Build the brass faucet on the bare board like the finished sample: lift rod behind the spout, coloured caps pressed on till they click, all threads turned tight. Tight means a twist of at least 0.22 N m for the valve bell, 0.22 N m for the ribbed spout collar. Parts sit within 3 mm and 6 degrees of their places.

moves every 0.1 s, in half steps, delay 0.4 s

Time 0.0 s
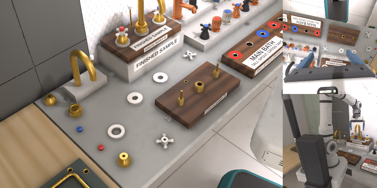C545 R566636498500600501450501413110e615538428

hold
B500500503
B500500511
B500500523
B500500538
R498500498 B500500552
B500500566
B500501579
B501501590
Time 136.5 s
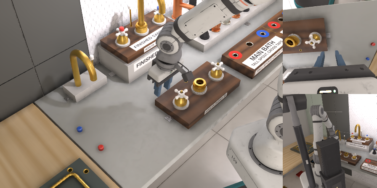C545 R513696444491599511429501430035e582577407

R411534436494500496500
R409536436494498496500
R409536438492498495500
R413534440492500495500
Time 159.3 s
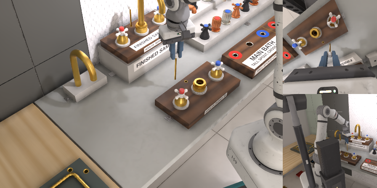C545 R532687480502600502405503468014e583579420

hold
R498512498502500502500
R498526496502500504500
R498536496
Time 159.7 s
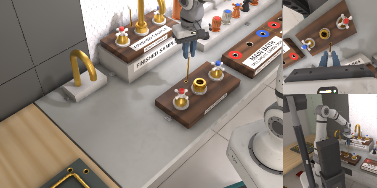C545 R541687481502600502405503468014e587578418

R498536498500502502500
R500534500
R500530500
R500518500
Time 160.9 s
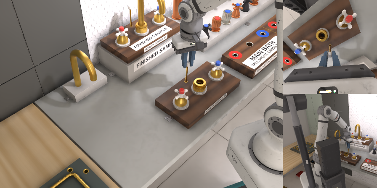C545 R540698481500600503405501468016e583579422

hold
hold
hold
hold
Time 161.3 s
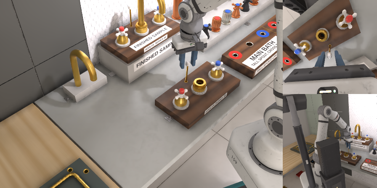C545 R540698481500600503405501468031e583579423

R494474499500498500500
R484450499500496500509
R452438494500492500500
R420444491500488500500
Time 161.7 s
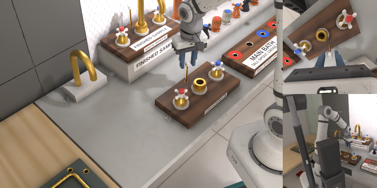C545 R540698481500600503405501468031e583579423

R400446492498486500500
R399448489498486500500
R399448489498486500500
R397450489500486500500
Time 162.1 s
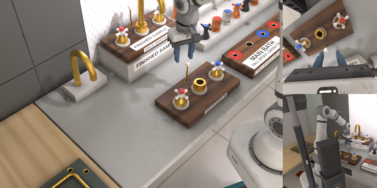C545 R534688480500600503406501465040e584578419

R397452489498486502500
R397456489498486502500
R394462491498486502500
R391470489500486500500
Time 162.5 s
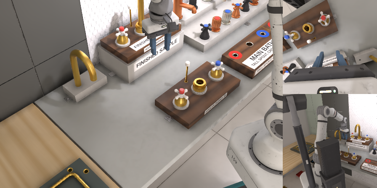C545 R513677478501600502411502455040e577580420

R389478489500484500500
R387486488500484500500
R386492490498486502500
R386494490498486502500
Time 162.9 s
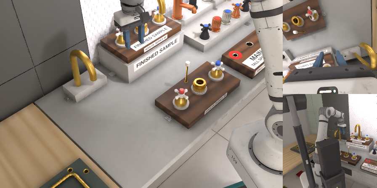C545 R491668475500600501415501447040e567584423

R387494488498486500500
R389494489500486500500
R408498492500488502500
R434498494500492502500
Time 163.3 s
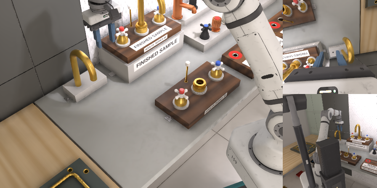C545 R468666472500600501422501438040e551593427

R466496497500496502500
hold
hold
hold
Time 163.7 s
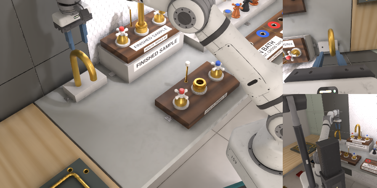C545 R447665470501600500428500431040e533610431

R506516501
R512532499
R512546501
R504548500
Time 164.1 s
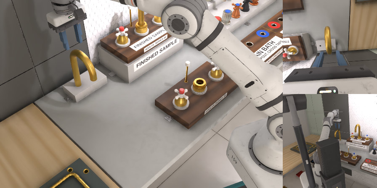C545 R445664470500600500428500430040e529614431

R500548500
R500538500
R502522500
hold
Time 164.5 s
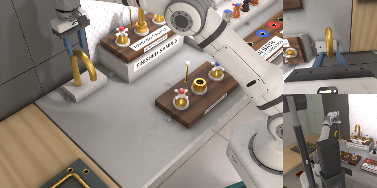C545 R446671470500600500428500430040e531612431

hold
R500498500500500500460
hold
hold
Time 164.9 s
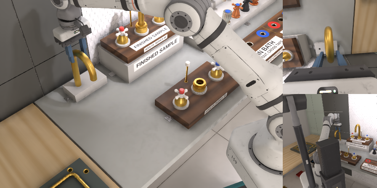C545 R446678470500600500428500430040e531612431

hold
hold
hold
R500496500
R500476500
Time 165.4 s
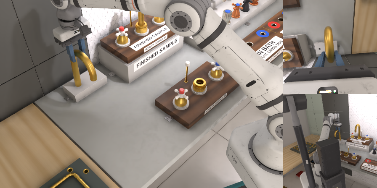C545 R446678470500600500428500430026e531612431

R502452498
R512428499
R526420498
R560440497
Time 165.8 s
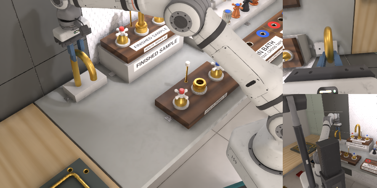C545 R446678470500600500428500430023e530612431

R593468494500500500500
R613486494
R613490494498500498500
R609494493
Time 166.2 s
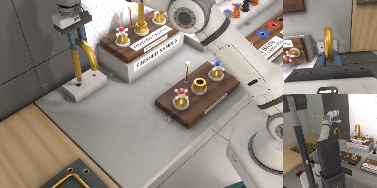C545 R450665470500600500428500430023e533609430

R611492493
R611492491
R611492491498500498500
R609492493
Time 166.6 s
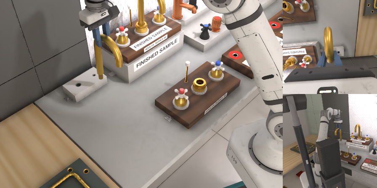C545 R472662469501600499429500430023e550593425

R611492495
R611492493
R611492493
R609492493498500498500
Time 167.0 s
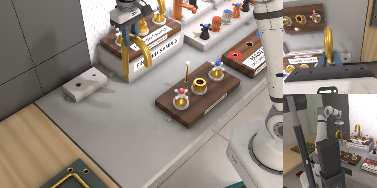C545 R494662467501600498429500430023e568583419

R609492493
R609492493
R609492493
R609492493
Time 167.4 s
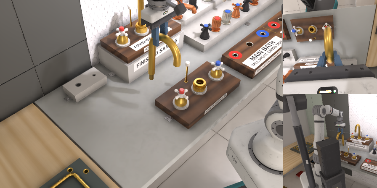C545 R517661466501600498429500430023e584577412

R605492495498500498500
R585492495
R560494497
R532494499
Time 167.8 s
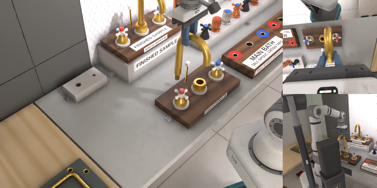C545 R540660465502600498429500430023e598574402

hold
R500496502
hold
hold
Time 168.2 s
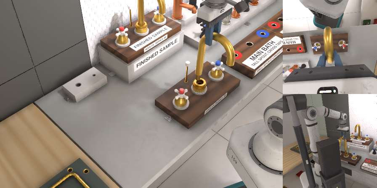C545 R556659464503600497429500430023e605574393

hold
R500510500502500500500
R502524498502498498500
R502532498502498498500
R502532500
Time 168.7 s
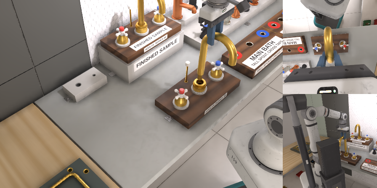C545 R557659464503600497429500430023e606575392

R502530500
R502530498
R500530500
R500526500
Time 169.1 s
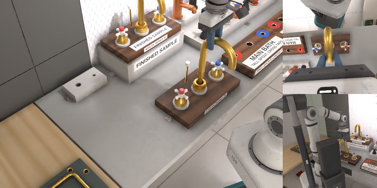C545 R557664464504600498429502429023e605574393

R500514500
hold
hold
R500502498500500500516
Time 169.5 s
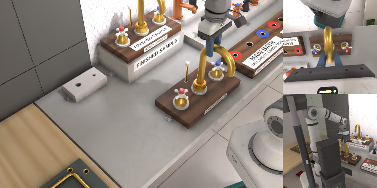C545 R557671464504600498429502429023e604574395

hold
hold
hold
hold
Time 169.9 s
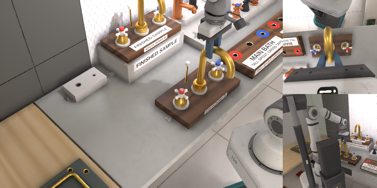C545 R557672464504600498429502429023e603574396

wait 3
R500478502
R498454500
R494428498
R487416489
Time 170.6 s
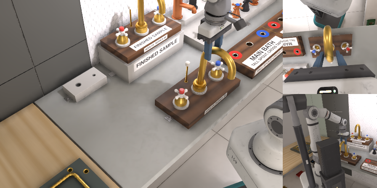C545 R557673464504600498429502429039e603574396

R468428471
R452450452
R450470454
R463480465
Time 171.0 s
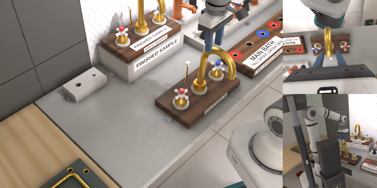C545 R556662463504600499429502429039e605574393

R481490482
hold
hold
hold
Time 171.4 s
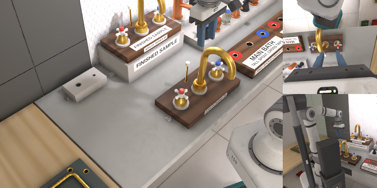C545 R548652455504600499429502429039e609575390

hold
hold
hold
hold
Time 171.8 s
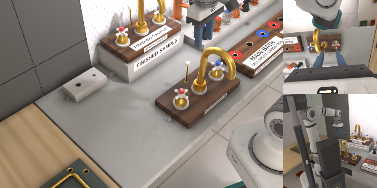C545 R546651454504600498429502429039e610575390

hold
hold
hold
hold
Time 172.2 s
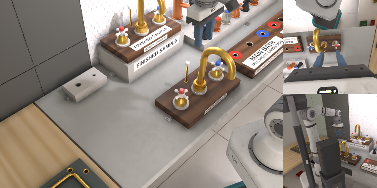C545 R546651454504600498429501429039e610575390

hold
hold
hold
hold
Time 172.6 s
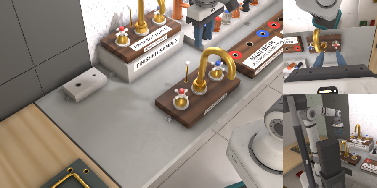C545 R546651454504600498429501429039e610575391

done
